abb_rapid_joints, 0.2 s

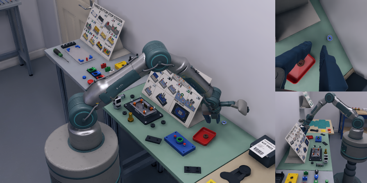R joints 35 50 90 43 28 76, 637 -335 933, 44 8 -90, 50 -85 17, 29. Torso joints 260. Base. Camera -746 -1081 2218, 59 56 -58, 68 -74 -2
MoveAbsJ [35.4,49.9,89.6,42.8,27.9,75.8], vmax, fine, tool0;
g_MoveTo 29.4;
Set_torso [259.9];
Set_base [0.0,0.0,0.0];

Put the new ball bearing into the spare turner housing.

MoveAbsJ [31.9,51.8,86.0,33.3,21.1,101.8], vmax, fine, tool0;
Set_base [-0.1,-0.1,0.0];
